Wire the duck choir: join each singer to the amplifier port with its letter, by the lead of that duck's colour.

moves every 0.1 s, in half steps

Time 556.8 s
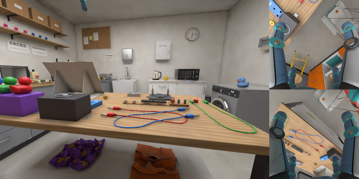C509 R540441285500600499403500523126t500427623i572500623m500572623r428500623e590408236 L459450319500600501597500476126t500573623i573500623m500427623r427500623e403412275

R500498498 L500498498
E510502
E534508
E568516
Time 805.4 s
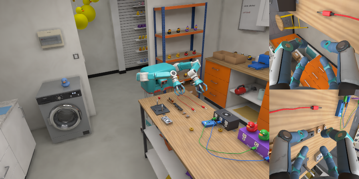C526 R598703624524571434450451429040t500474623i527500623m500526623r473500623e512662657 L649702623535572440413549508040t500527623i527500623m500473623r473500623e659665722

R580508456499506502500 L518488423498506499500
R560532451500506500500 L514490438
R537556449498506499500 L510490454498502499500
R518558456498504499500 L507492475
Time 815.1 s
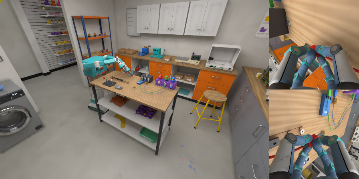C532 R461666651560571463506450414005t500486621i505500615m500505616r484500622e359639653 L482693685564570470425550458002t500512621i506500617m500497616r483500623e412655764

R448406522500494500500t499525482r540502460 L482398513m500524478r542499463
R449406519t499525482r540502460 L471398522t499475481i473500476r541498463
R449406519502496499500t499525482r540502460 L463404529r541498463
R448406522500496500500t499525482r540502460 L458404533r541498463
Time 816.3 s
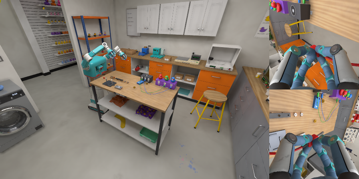C532 R422615661564570469514450415005t500486621i505500615m500505616r484500622e334612643 L458634706564571469424550458002t500512622i506500617m500497616r483500623e413617791

R455466508t499525482r540503459 L470428573t499476483r541497464
R476480505t499525482r540503459 L474436581t499476483r541497464
R492492502t499525482r540503459 L475438583t499476483i474500478r541497464
Rt499525482r540503459 L476440582501500502500t499476483r541497464
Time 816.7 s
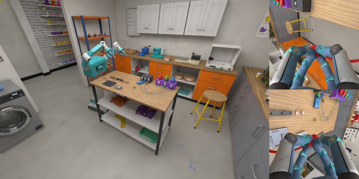C532 R417612661564570470515450415005t500486621i505500615m500505616r484500622e330610642 L453621724564571469424550458002t500512622i506500617m500497616r483500623e411611805

Rt499525482r540503459 L478444576t499476483r541497464
Rt499525483r540503459 L482456561t499476483r541497464
Rt499525483r540503459 L486468542t499476483r541497464
Rt499525482r540503458 L492482521t499476483r541496464
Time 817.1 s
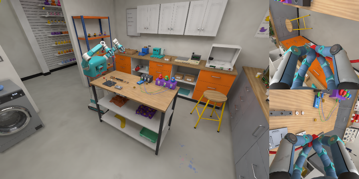C532 R417612662564570469515450415005t500486621i505500615m500505616r484500622e331610642 L450612735563571469424550458002t500512622i506500617m500497616r483500623e409608816

Rt499525482r540503458 Lt499477484r541496464
Rt499525482r540503458 L498498501t499477484r541496464
Rt499525482r540503458 Lt499477484r541496464
Rt499525482r540503458 Lt499477484r541496464
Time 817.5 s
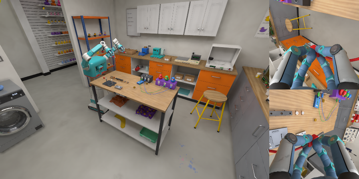C532 R417612661564570469514450415005t500486621i505500615m500505616r484500622e331610642 L450612735563571469424550458002t500512622i506500617m500497616r483500623e409608816

Rt499525482r540503458 Lt499477484r541496464
Rt499525482r540503458 Lt499477484r541496464
Rt499525482r540503458 Lt499477484r541496463
Rt499525482r540503458 Lt499477484r541496463
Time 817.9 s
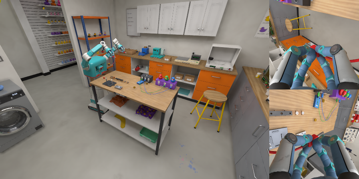C532 R417612662564570469515450415005t500486621i505500615m500505616r484500622e331610642 L450613735563571469424550458002t500513622i506500617m500497616r483500623e409608816

Rt499525482r540503458 Lt499477484r541496463
Rt499525482r540503458 Lt499477484r541496463
Rt499524482r540503458 Lt498477484r541496463
Rt499524482r540503458 Lt498477484r541496463
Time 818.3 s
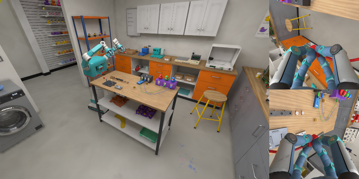C532 R417612662564570469515450415005t500486621i505500615m500505616r484500622e331610642 L450613735563571469424550458002t500513622i506500617m500497616r483500623e409608816

Rt499524483r540503458 Lt498477485r541496463
Rt499524483r540503458 Lt498478485r541496463
Rt499524483r540503458 Lt498478485r541496463
Rt499524483r540503458 Lt498478485m500522480r541496464
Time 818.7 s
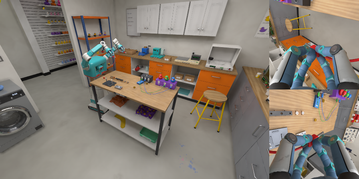C532 R417612661564570469514450415005t500486621i505500615m500505616r484500622e331610642 L450613735563571469424550458002t500513622i506500617m500497616r483500623e409608816

Rt499524483r540503458 Lt498478485i475500479r540496464
Rt499524483r540503458 Lt498479485r540495464
Rt499524483r540503458 Lt498479486m500522481r540495465
R499496503t499524483r540503458 L500496504t498479486i475500480r540495465
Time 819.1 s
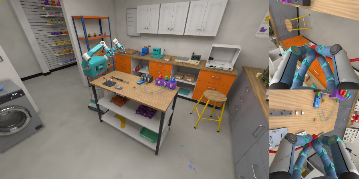C532 R417612661564570469514450415005t500486621i505500615m500505616r484500622e331610642 L450613735563571469424550458002t500513622i506500617m500497616r483500623e409608816

Rt499524483r540503458 Lt498479486r540495465 B497498495
Rt499524483r540503458 Lt498479486r540495465 B490498485
Rt499524483r540503457 Lt498479486m500521481r540495465 B482499471
R488494503t499524483r540503457 L489494501t498480487r540495465 B474499454
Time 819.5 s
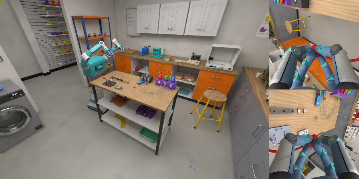C532 R410612661563571467512450414005t500486621i505500615m500505616r484500622e325610644 L445613734562571467422550461002t500513622i506500617m500497616r483500623e407608817

Rt499524483r540503457 Lt498480487i476500480m500521482r540495465 B468499440
R496498500t499524483r540503457 L496496500t498480487r540495465 B462499425
Rt499524483r540503457 L499498498500502500500t498480487r539495465 B456499414
R497498499t499524483r540503457 Lt498480487r539495465 B452499407
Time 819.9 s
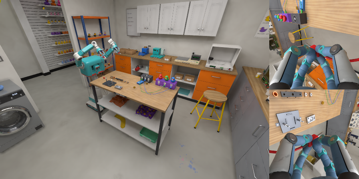C532 R379612656557570458498450413005t500486621i505500615m500505616r484500622e295610652 L425613723556571458417550474002t500513622i506500617m500497616r483500623e401608811

R496496501t499524483r540503457 L497496499t498480487r539495465 B450497401
Rt499524483r540503457 Lt498480487r539495465 B449496397
Rt499524483r540503457 Lt498480487r539495465 B449495395
Rt499524483r540503457 Lt498480487r539495465 B450494397
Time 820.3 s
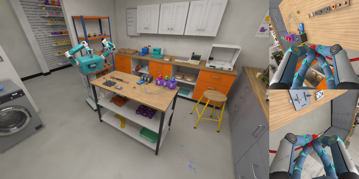C532 R338612656547570447480450416005t500486621i505500615m500505616r484500622e255610669 L397612711545571446414550493002t500513622i506500617m500497616r483500623e393608802

Rt499524483r540503457 Lt498480487r539495465 B453492400
Rt499524483r540503457 Lt498481487r539495465 B457490405
R501498498t499524484r540503457 Lt498481487r539495465 B462488412
Rt499524484r540503457 Lt498481487r539495465 B469487420
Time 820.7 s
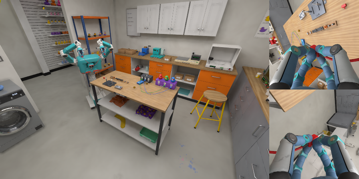C532 R303612663536570439464450421005t500486621i505500615m500505616r484500622e223610692 L371612706535571439414550509003t500513622i506500617m500497616r483500623e385608796

Rt499524484r540503457 L502498501t498480487r540495464 B476485431
R504500498t499524483r540503457 L503500499t498480487i475500480m500521481r540495464 B483484440
Rt499524483r540503457 Lt498480487r540495464 B491483452
R503498499t499524483r540503457 L503498499t498480488r540494465 B501482462
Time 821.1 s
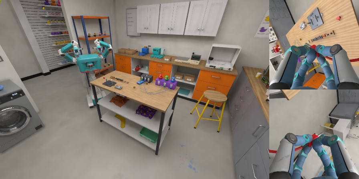C532 R286612666529570435456450426005t500486621i505500615m500505616r484500622e209610705 L358612701528571435415550518003t500513622i506500617m500497616r483500623e380608790

Rt499524484r540503457 Lt498481488m500521482r540494465 B513481467
R501500494t499524484r540503457 L500500496t498481488i476500480r540494465 B527480472
Rt499524484r540503457 Lt498481488i476500481r539494466 B539481473
Rt499524484r540503457 Lt498481488m500520483r539494466 B547480464
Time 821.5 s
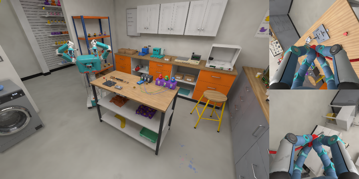C532 R269612652519570431445450433005t500486621i505500615m500505616r484500622e198610705 L346612676517571432419550531003t500513622i506500617m500497616r483500623e380608764

Rt499524484r540503457 L499500497t498482488r539494466 B550480459
Rt499524484r540503457 Lt498482489i477500482r539494467 B547479463
Rt499524484r540503457 Lt498482489r538494467 B539478475
Rt499523484r540503457 Lt498482489r538494467 B527477492
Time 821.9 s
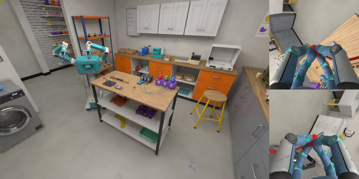C532 R251613635508571430435450443005t500486621i505500615m500505616r484500622e190610700 L331613646506571430425549544003t500513622i506500617m500497616r483500623e379608727

R501494510t499523484r540503457 Lt498482489r538494467 B514475510
R501492512t499523484r540503457 L501492512498498500500t498482489r538494467 B510474514
Rt499523484r540503457 Lt498482489m500519484r538494467 B516475499
Rt499524484r540503457 Lt498482489r538494467 B527474484
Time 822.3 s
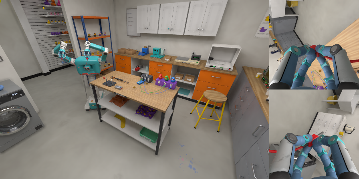C532 R246611632505570429433449446005t500486621i505500615m500505616r484500622e187610697 L326612640504570429426550546003t500513622i506500617m500497616r483500623e378608716

Rt499524484r540503457 Lt498482489r538494467 B536475473
Rt499524484r540503457 L500500496t498483489r538494467 B544475463
R502494504t499524484r540503457 Lt498483489r538494467 B551473457
R496500498t499524484r540503457 L496498498t498483489r538494467 B556472451
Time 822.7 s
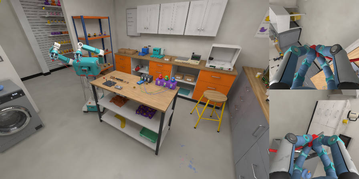C532 R223612617492570429424450458005t500486621i505500615m500504616r484500622e178610693 L304612611492571430435550558003t500513622i506500617m500497616r483500623e369608681

Rt499524484r540503457 L494500494t498482489r538494467 B558471445
Rt499524484r540503457 Lt498482489m500520483r539494466 B559470446
R500496502t499524484r540503457 Lt498482489r539494466 B556468452
Rt499524484r540504457 L500498500t498482489r539494466 B552466458
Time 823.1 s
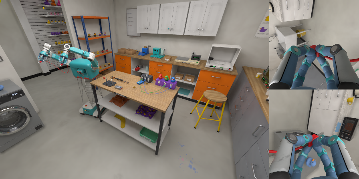C532 R192612606477570433417450476005t500486621i505500615m500504616r484500622e164610690 L269613582477571434450550571003t500513622i506500617m500497616r483500623e348608636

Rt499524484r540504457 Lt498482489r538493466 B545465466
Rt499524484r540504457 Lt498482489r538493466 B537463477
Rt499523484r540504457 Lt498482490r538493467 B526462490
R505494506t499523484r540504457 L505494506t498482489r538493467 B515461503
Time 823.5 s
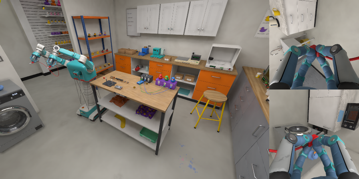C532 R173613601469571436414450486005t500486621i505500615m500504616r484500622e155610689 L247613568469571437459550577003t500514623i506500617m500497616r483500623e329608609

Rt499523484r540504457 Lt498482489r538493467
Rt499523484r540504457 L506494508t498482489m500519484r538493467 B501459524
Rt499523484r540504457 Lt498483490i478500483r537493468 B503460518
Rt499523484r540504457 Lt498483490r537493468 B508461520
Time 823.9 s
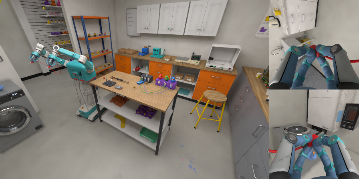C532 R173612598469570436415450486005t500486621i505500615m500504616r484500622e154610685 L247612566469571437458550576003t500514623i506500617m500497616r483500623e328608606

R495504494502500499500t499523484r540504457 L496502495t498483489r537493468 B512461531
Rt499523484r540504457 Lt498483490m500518485r537493469 B516461538
Rt499523484r540504457 Lt498483490r537493469 B520463545
Rt499523484r540504457 Lt498483490m500519485r537493468 B525464550
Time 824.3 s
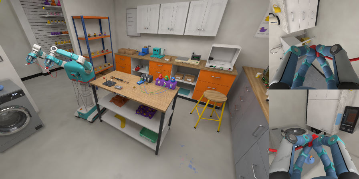C532 R173612586472571435415450483005t500486621i505500615m500504616r484500622e151610674 L247612557471571436456550575003t500514623i506500617m500497616r483500623e327608600

R500498500t499523484r540504457 Lt498483490r537493468 B530466554
Rt499523484r540504457 L503500497t498483490m500519484r537493468 B534468558
Rt498523484r540504457 Lt498483490r537493468 B537470561
Rt498523484r540504457 Lt498483490r537493468 B541473562
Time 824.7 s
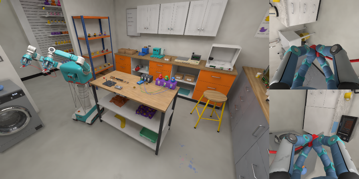C532 R176612563478571433417450475005t500486621i505500615m500504616r484500622e147610650 L253613540477571433450550570003t500514623i506500617m500497616r483500623e329608591

R503496501t498523484r540504457 L501496502t498483490r537493468 B545475564
Rt498523484r540504457 Lt498483490r537493468 B550478568
Rt498523484r540504457 Lt498483490r537493468 B553481571
Rt498523484r540504457 L501498498t498483490r537493468 B556484573
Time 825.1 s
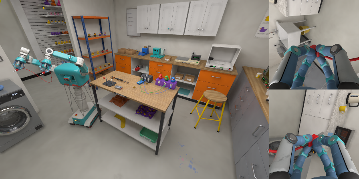C532 R184612533486571431421450465005t500486621i505500615m500504616r484500622e144610617 L263612519485571431442550564003t500514623i506500617m500497616r483500623e332608579

Rt498523484r540504457 Lt498483490r537493468 B559487574
Rt498523484r540504457 Lt498483490r537493468 B562490575
R502498498t498523484r540504457 Lt498483490r537493468 B565494578
Rt498523484r540504457 Lt498483490r537493468 B568497580
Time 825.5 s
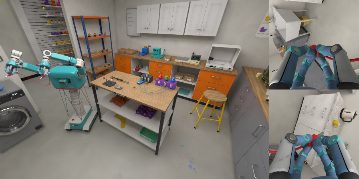C532 R197612497496571429426450454005t500486621i505500615m500504616r484500622e146610576 L278612495495571430433550555003t500514623i506500617m500497616r483500623e337608564

R502498500t498523484r540504457 L502498500t498483490r537493468 B570500580
Rt498523484r540504456 Lt498483490r537493468 B572504578
Rt498523484r540504456 Lt498483490r537493468 B573507574
Rt498523484r540504456 Lt498483490r537493468 B575509566
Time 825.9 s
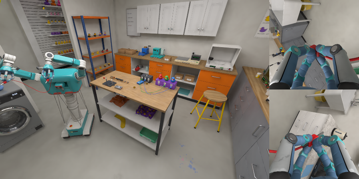C532 R226612459510571430437450440005t500486621i505500615m500504616r484500622e159610526 L305612474510571430423550540003t500514623i506500617m500497616r483500623e348608553

Rt498523484r540504457 Lt498483490r537493468 B576511556
Rt498523484r540504457 Lt498483490r537493468 B577513549
Rt498523484r540504457 Lt498483490r537493468 B577514540
Rt498523484r540504456 Lt498483490r537493468 B577514532
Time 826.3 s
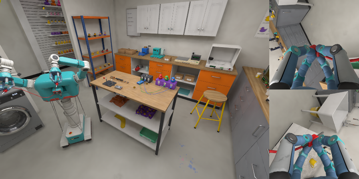C532 R261612425524571433450450429005t500486621i505500615m500504616r484500622e182610477 L335612455523571433417550524003t500514623i506500617m500497616r483500623e362608543

R498498499t498523484r540504456 Lt498483490r537492468 B576515531
Rt498523484r540504456 Lt498483490r537492468 B575516531
Rt498523484r540504456 Lt498483490r537492468 B574517530
Rt498523484r540504456 Lt498483490r537492468 B572517529
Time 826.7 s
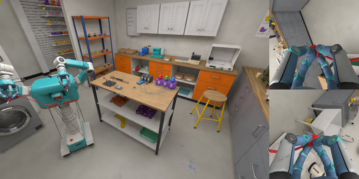C532 R295612398534571438462450422005t500486621i505500615m500504616r484500622e209610437 L364612440533571438414550511003t500514623i506500617m500497616r483500623e376608530

Rt498523484r540504456 Lt498483490r537492468 B570518528
Rt498523484r540504456 L500498500t498483490r537492468 B568519526
Rt498523484r540504456 Lt497483490r537492468 B566520524
Rt498523484r540504456 Lt497483490r537492468 B563520522
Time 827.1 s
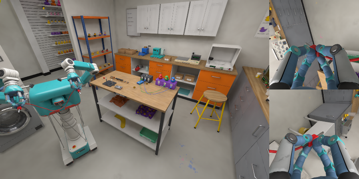C532 R329612378543571444474450417005t500486621i505500615m500504616r484500622e240610404 L392612429542571443413550498003t500514623i506500617m500497616r483500623e392608520

Rt498523484r540504456 Lt497483490r537492468 B559521521
Rt498523484r540504456 Lt497483490r537492468 B556522518
Rt498523484r540504456 Lt497483490r537492468 B553523516
Rt498523484r540504456 Lt497483490r537492468 B548523513
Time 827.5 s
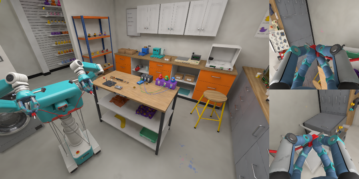C532 R360612365549571449484450415005t500486621i505500615m500504616r484500622e269610380 L416613423548571449414550488003t500514623i506500617m500497616r483500623e405608514

Rt498523484r540504456 Lt497483490r537492468 B544524510
Rt498523485r540504457 Lt497483490r537492468 B541525508
Rt498523485r540504457 Lt497483490r537492468 B537525505
R497496503t498523484r540504456 Lt497483490r537492468 B532526502
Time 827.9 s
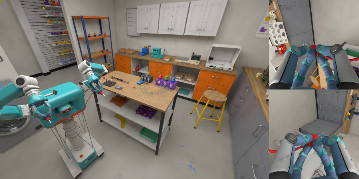C532 R384612358553571454491450414005t500486621i505500615m500504616r484500622e293610364 L435613420553571453415550480003t500514623i506500617m500497616r483500623e416608510

Rt498523484r540504456 Lt497483490r537492468 B527527499
Rt498523484r540504456 Lt497484490r537492468 B522527496
R495496504t498523485r540504457 Lt497484490r537492468 B517528493
Rt498523485r540504457 Lt497483490r537492468 B513528490
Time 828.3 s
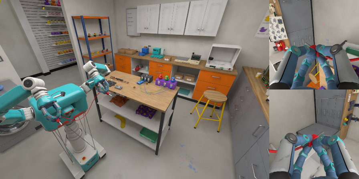C532 R398612355556571456496450413005t500486621i505500615m500504616r484500622e307610355 L445613420555571456417550476004t500514623i506500617m500497616r483500623e423608508

Rt498523485r540504457 L496496501t497483490i477500482r538492468 B509529486
Rt498523484r540504456 Lt497483489m500520483r538492467 B503529482
R496496501t498523484r540504456 Lt497483489r538492467 B501529483
Rt498523484r540504456 Lt497483489r538492467 B507528505
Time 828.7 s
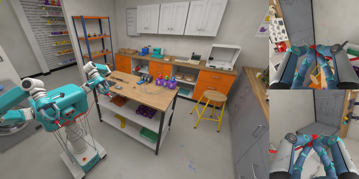C532 R398612352556570456495450413005t500486621i505500615m500504616r484500622e309610353 L446612417555571456417550477003t500514622i506500617m500497616r483500623e426608504

Rt498523485r540504457 L502496506t497482489i476500481m500520482r539492466 B516528521
R514502502t498523485r540504457 Lt497481488i475500479m500521481r540493463 B521528516
Rt498523485r540504457 Lt497481488r540493464 B515527504
Rt498523484r540504456 Lt497481488r539493464
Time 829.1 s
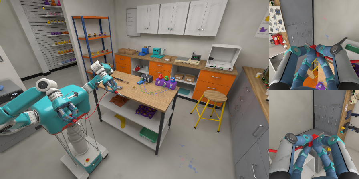C532 R417613354558571461503450413005t500486621i505500615m500504616r484500622e328610348 L459613423558571460418549470003t500514622i506500617m500497616r483500623e429608510

Rt498523484r540504456 L487492506t497481488r539493464
R488492504t498523485r540504457 Lt497481488r539493464
Rt498523485r540504457 Lt497481488r539493464
Rt498523485r540504457 Lt497481488r539493464
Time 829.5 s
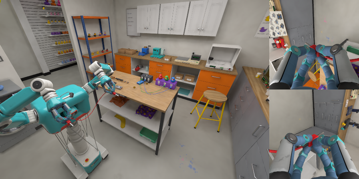C532 R412612353557571459500450413005t500486621i505500615m500504616r484500622e322610349 L457613420557571459418550472003t500514622i506500617m500497616r483500623e431608506

Rt498523485r540504457 Lt497481488r539493464
Rt498523485r540504457 Lt497481488r539492464
Rt498523485r540504457 Lt497481488r539492464
Rt498523485r540504457 Lt497481489r539492465
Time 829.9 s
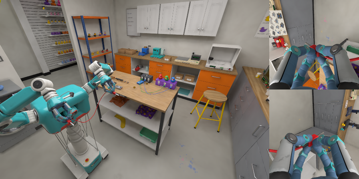C532 R412612353558571459500450413005t500486621i505500615m500504616r484500622e323610349 L456613421557571459418550472003t500514622i506500617m500497616r483500623e430608507

R500498500t498523485r540504457 Lt497481489r539492465
R497496502t498523485r540504457 Lt497481489r539492465 B500500500
Rt498523485r540504457 Lt497481488r539492464
Rt498523485r540504457 Lt497482489i476500480r539492465
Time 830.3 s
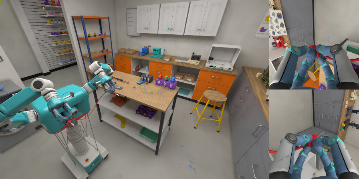C532 R412612353558571459500450413005t500486621i505500615m500504616r484500622e323610348 L457613420557571459418550472003t500514623i506500617m500497616r483500623e430608507

Rt498523485r540504457 Lt497482489i476500481m500521482r539492466
Rt498523485r540504457 Lt497482489m500520482r538492466
Rt498523485r540504457 Lt497482489r538492466
Rt498523485r540504457 Lt497483490m500520483r538492467
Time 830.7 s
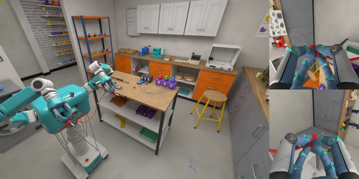C532 R412612353558571459500450413005t500486621i505500615m500504616r484500622e323610349 L456613420557571459418550472004t500514623i506500617m500497616r483500623e430608507

Rt498523485r540504457 Lt497483490r538492467
Rt498523485r540504457 L497496502t497483490r538492467
Rt498523485r540504457 Lt497483490r538492467
Rt498523485r540504457 Lt497483490r538492467
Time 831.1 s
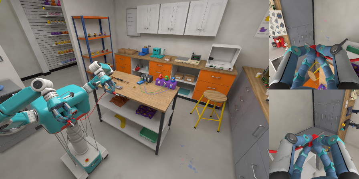C532 R412612353558571459500450413005t500486621i505500615m500504616r484500622e323610349 L456613421557571459418550472004t500514623i506500617m500497616r483500623e430608507

Rt498523485r540504457 Lt497483490i477500482r538492467
Rt498523485r540504457 Lt497483490r538492467
Rt498523485r540504457 Lt497483490r538492467
Rt498523485r540504457 Lt497483490r538492467
